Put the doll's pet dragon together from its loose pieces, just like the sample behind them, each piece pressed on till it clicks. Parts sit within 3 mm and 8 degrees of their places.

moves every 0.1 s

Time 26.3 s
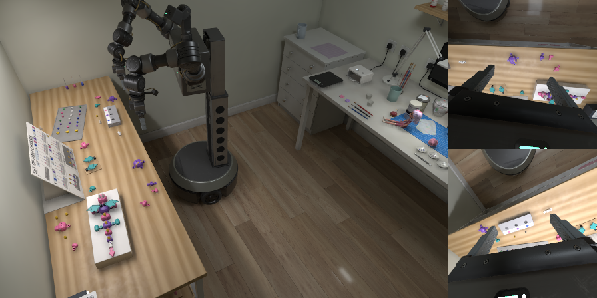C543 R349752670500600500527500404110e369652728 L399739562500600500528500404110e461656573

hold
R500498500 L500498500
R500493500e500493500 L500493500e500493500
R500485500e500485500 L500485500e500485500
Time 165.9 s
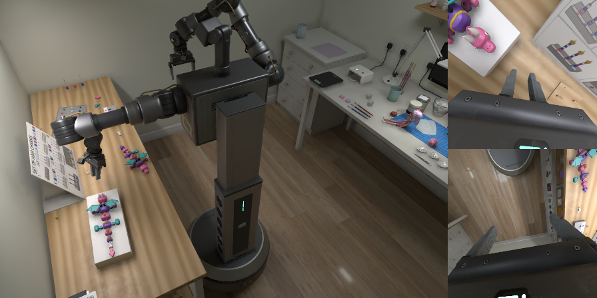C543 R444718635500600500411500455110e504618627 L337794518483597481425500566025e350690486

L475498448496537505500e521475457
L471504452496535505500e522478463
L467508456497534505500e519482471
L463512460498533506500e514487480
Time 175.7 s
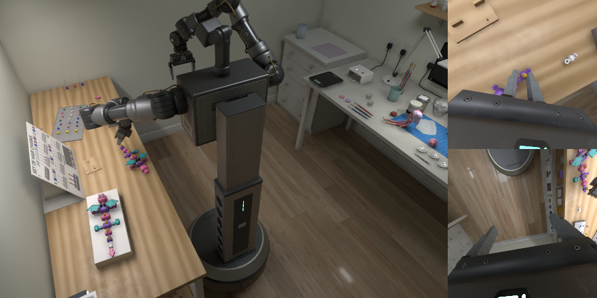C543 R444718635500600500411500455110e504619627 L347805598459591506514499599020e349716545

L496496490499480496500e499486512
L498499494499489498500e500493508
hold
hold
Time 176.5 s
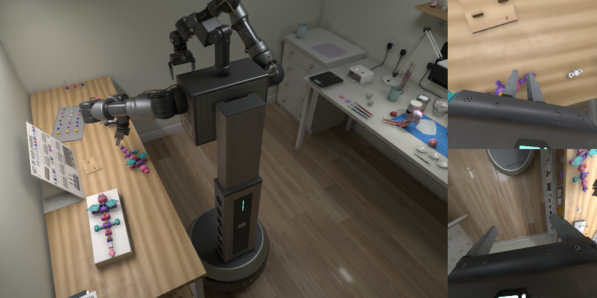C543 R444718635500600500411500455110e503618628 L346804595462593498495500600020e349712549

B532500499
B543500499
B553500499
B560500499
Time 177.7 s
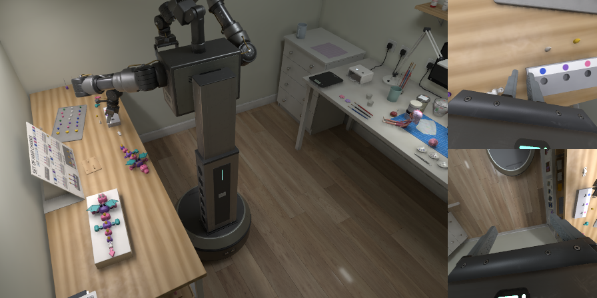C543 R416719689500600499411500455110e477618680 L318805649463593498495501600020e322712601

hold
hold
hold
hold
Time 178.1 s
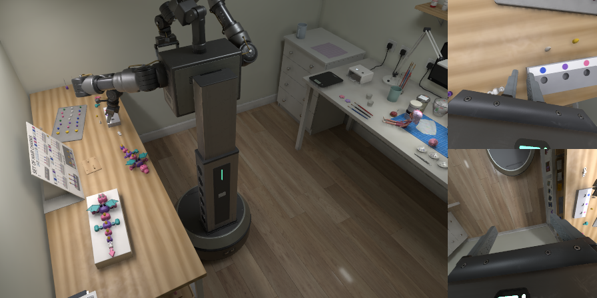C543 R417718688500600500411500455110e477618680 L319804648462593498495500600020e322712601

hold
hold
hold
L501499499
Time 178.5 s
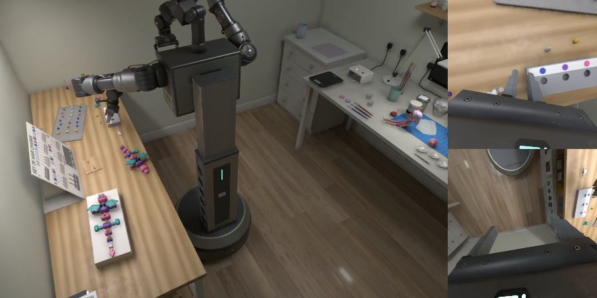C543 R417718688500600500411500455110e477618680 L318804648462593498495500600020e322712601

hold
L500500500500500500511
L502501498500495499500
L506501494500487498500e501494509
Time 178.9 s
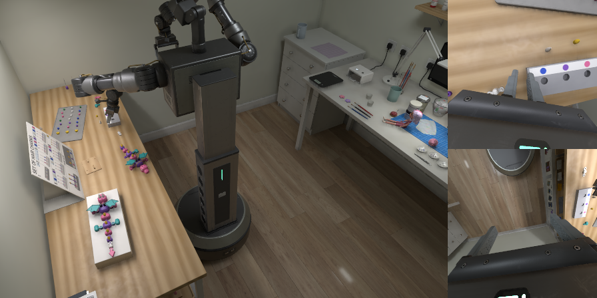C543 R417718688500600500411500455110e477618680 L319804648463593497493500600024e322713601

L510502491501477496500e501487515
L512502489502468494500e501482518
L514504488503461493500e500480515
L514504489504456493500e499480510
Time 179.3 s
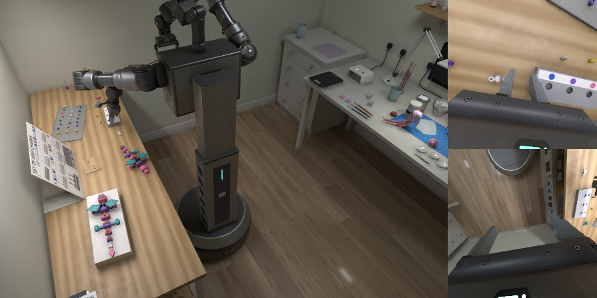C543 R417718688500600500411500455110e477619680 L324806643474595486452499588031e322706607

L513503489505454493500e497489498
L513503490506455494500e495498486
L513503491507455495500
L512503492508454497500
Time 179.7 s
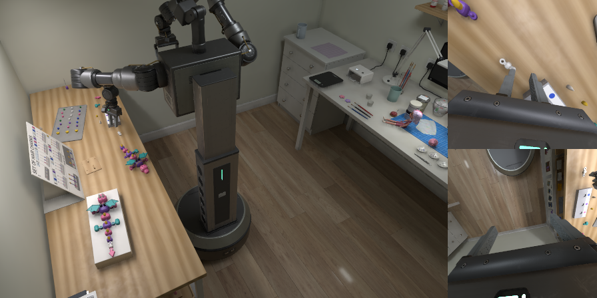C543 R417718688500600500411500455110e477618680 L328807640490598483412500547031e321704603

L512504493508454498500
L512504493509454499500
L511505493508458501500
L509505493507462502500
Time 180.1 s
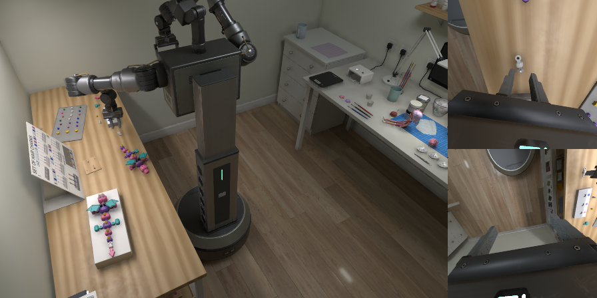C543 R417718688500600500411500455110e477618680 L334809636501600494403499476031e319707591

L508506495506471501500
L505506496504480501500
L502505498502489501500
hold
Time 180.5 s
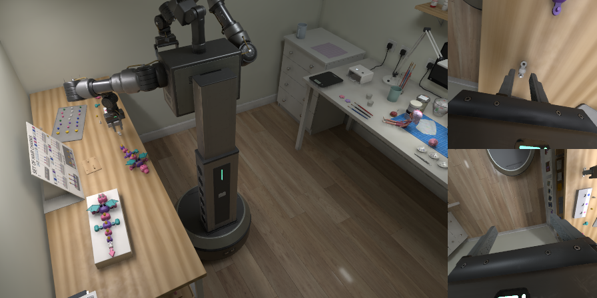C543 R417718688500600500411500455110e477618680 L336811634500600500416500446031e318710586

hold
hold
L501508499
L501517499
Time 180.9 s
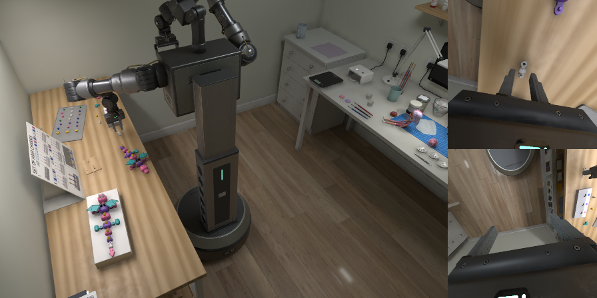C543 R417718688500600500411500455110e477618680 L336812634500600500416500446031e319710586

L501518499499501500500
L500513500
L500507500
hold
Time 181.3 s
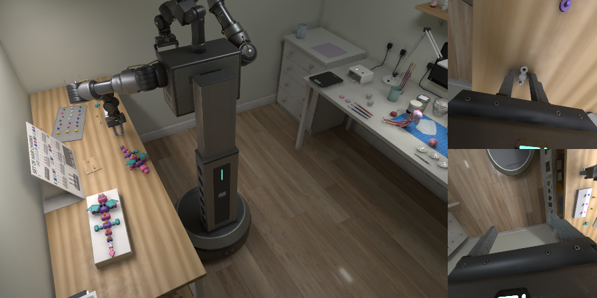C543 R417718688500600500411500455110e477618680 L336818634500600499415500447031e320714587

hold
L500500500501500500469
hold
L500500500500500500500
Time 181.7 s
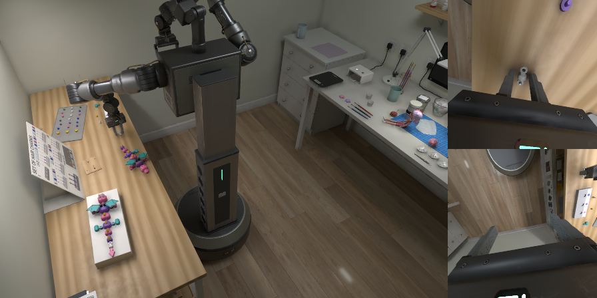C543 R417718688500600500411500455110e477618680 L336819634500600500416500447025e320714587

hold
hold
hold
L501498500
L501489500
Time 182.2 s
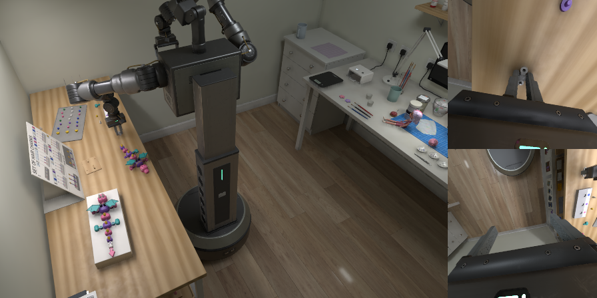C543 R417718688500600500411500455110e477618680 L336819634500600500415500447016e320714587

L501479498500499500500
L503471488500496500500
L505470476500494500500
L509479464500493500500
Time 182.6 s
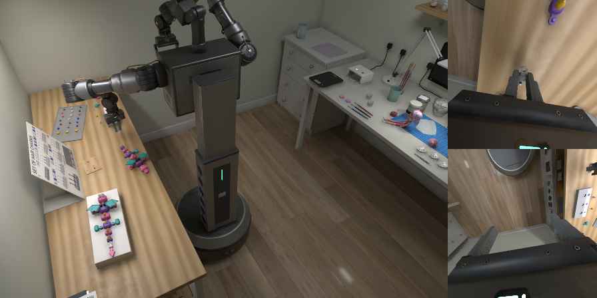C543 R417718688500600500411500455110e477619680 L337808630500600500418500443016e318708580

L511490456500493500500
L511499455499494499500
L510503460499494499500
L507506472e501495480
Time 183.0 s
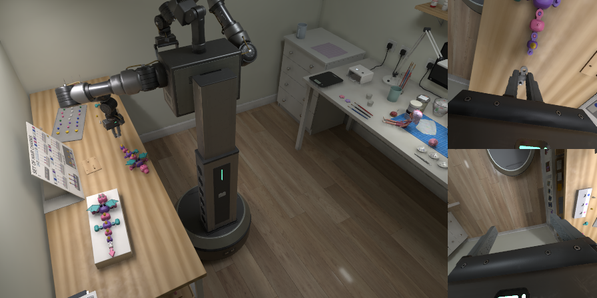C543 R417718688500600500411500455110e477619680 L341806612500600500424500435016e318705565

L505508484500498500500
L502506493
hold
hold
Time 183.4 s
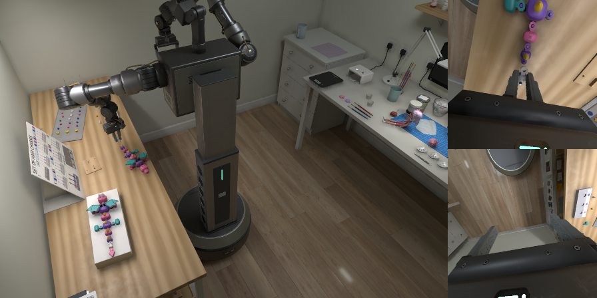C543 R417718688500600500411500455110e477619680 L342808608500600500425500434016e318705563

hold
L500508499
L500515499500499500500
L500518500
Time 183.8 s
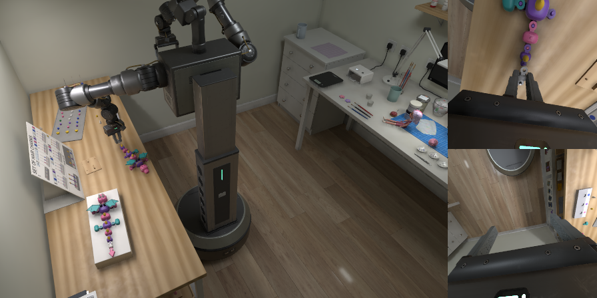C543 R417718688500600500411500455110e477619680 L342811607500600499425500433016e318706563

L501516500
L500511500
L500506500
L500504500
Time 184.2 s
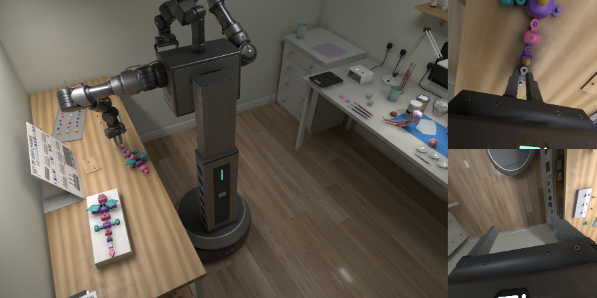C543 R417718688500600500411500455110e477619680 L342817607500600500426500433016e318709565

L501503500
L501504500
L500504500
L500506500
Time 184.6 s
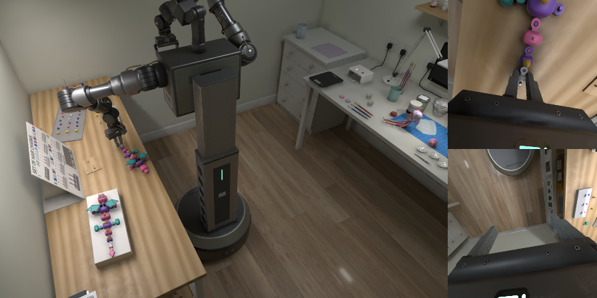C543 R417718688500600500411500455110e477619680 L342818607500600500426500433016e319710565

L500506500
L501506500
hold
L500503500
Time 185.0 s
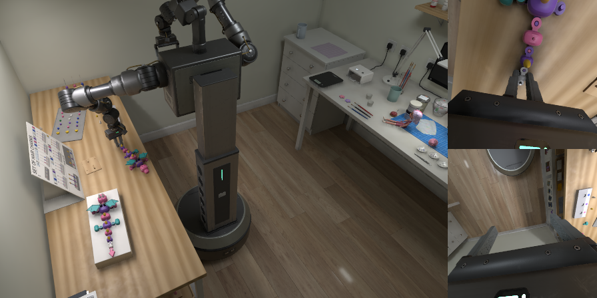C543 R417718688500600500411500455110e477618680 L342819607500600500426500433016e319710565

L500500500
L500498500
L500496500
L501495500
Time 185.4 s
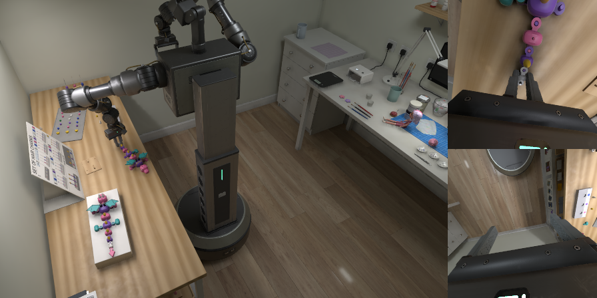C543 R416718688500600500411500455110e477619680 L342818607500600500426500433016e319710565

hold
hold
hold
L500502500
L500503500
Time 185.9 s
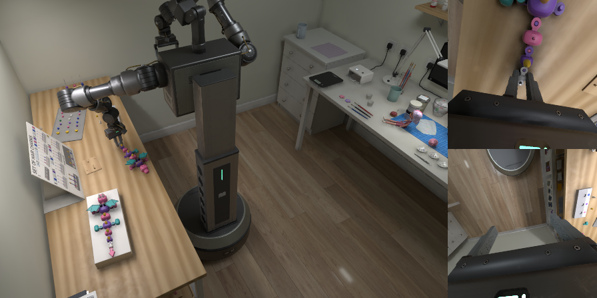C543 R417718688500600500411500455110e477619680 L342818607500600500426500433016e319710565

L501503500
L501501500500500500510
L500500500500500500509
hold
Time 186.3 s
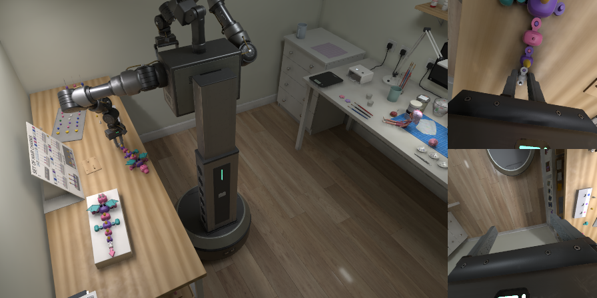C543 R417718688500600500411500455110e477619680 L343819607500600500426500433027e319710565

hold
L500498500
L500488500500501500500
L499477502500503500500
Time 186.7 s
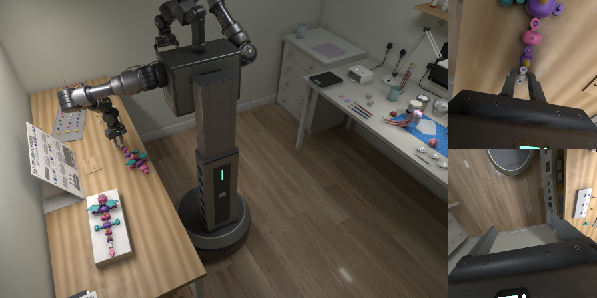C543 R417718688500600500411500455110e477619680 L342817607500600500425500434025e319709565

L494470512500511500500
L487469523500520500500
L479477535500529500500e496490522
L474487544500535500512e496493531
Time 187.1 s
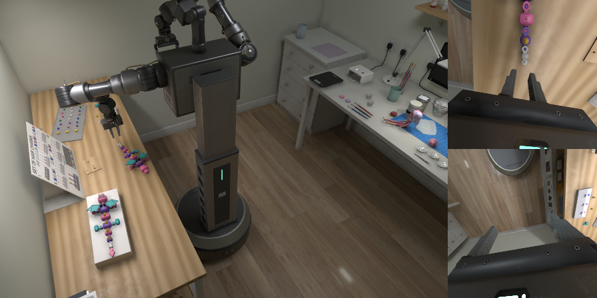C543 R417718688500600500411500455110e477618680 L337805616500600500411500455025e317704568

L472493548500540500500
L472496548500543500500
L473498547500545501500
L472499548500547501500
